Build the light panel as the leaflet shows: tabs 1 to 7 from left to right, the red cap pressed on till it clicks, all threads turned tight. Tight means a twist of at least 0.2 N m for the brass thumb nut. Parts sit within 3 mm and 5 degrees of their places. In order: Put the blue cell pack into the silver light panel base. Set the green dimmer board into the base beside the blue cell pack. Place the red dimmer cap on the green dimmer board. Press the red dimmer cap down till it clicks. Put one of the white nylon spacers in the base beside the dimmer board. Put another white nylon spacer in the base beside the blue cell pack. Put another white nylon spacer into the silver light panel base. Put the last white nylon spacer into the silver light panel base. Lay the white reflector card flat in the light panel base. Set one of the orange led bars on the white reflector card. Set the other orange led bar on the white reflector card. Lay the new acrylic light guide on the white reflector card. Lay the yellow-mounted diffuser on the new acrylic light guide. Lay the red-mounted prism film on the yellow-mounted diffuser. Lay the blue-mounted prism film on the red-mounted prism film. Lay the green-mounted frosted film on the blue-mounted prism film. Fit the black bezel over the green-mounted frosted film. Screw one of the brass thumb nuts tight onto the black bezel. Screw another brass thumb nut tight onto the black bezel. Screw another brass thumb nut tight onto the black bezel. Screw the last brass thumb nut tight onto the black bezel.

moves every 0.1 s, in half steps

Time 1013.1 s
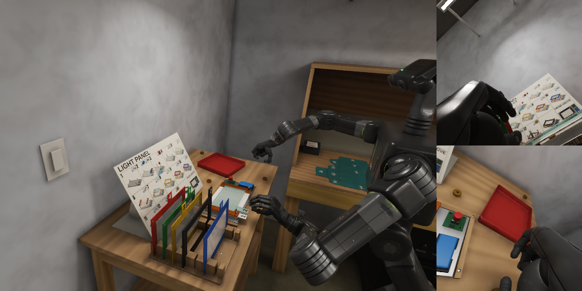C522 R563635534500600500426499568018t517524607i517570607m506543574r490541566l478539559e648582562 L545649459411528536526596490021t515472624i521435626m504435626r488434622l472433610e570627371

hold
hold
Lt500502501i500496501m500502498
Lt500513502i499484502m501513489r500507497l501503499
Lt500528502i497471501m502521471r502522479l505518490
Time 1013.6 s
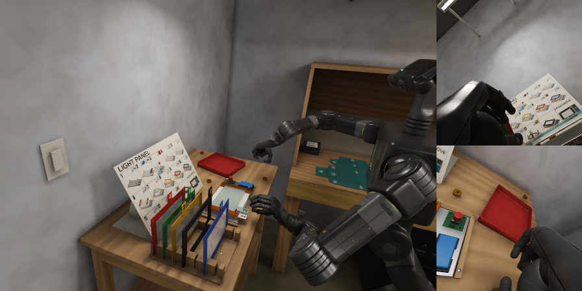C522 R563635534500600500426499568018t517524607i517570607m506543574r490541566l478539559e648582562 L545649458411528536526596490025t515475625i521430627m504440622r488436621l472434609e570628371

Lt500534498i495467497m502517462r502527457l508529472
Lt500528496i495475496m501507467r502516454l505522459
Lm501502481r501503471l502509465
Lm500502492l500500481
